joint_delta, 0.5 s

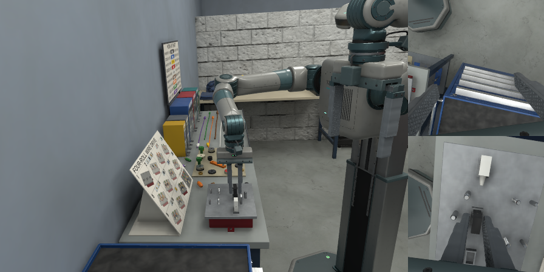R joints 90 11 -103 89 -90 76 11, 600 31 110, 0 0 -100, 93 -38 0, 23. L joints -17 127 23 96 125 -88 19, 510 492 449, 0 0 -100, 0 100 0, 128. Torso joints 820. Base. Camera 994 969 684, -27 -91 -33, -95 30 -5

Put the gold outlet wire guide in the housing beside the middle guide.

R552538518557541527505500 L501501500500501499500500 T499 B500500500
